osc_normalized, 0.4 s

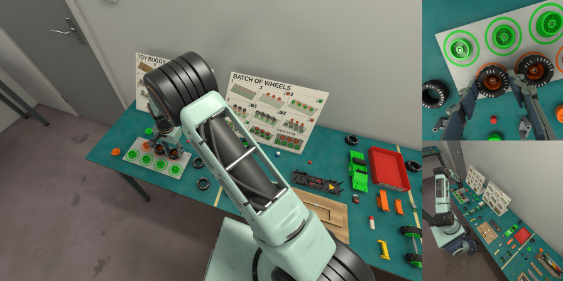R 337 477 41, 0 0 -100, -1 100 0, 55. Base. Camera -13 160 768, 53 20 -82, 35 -94 0

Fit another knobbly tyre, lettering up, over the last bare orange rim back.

[0.000, 0.000, 0.008, 0.000, 0.000, 0.000, 0.00, 0.000, 0.000, 0.000]
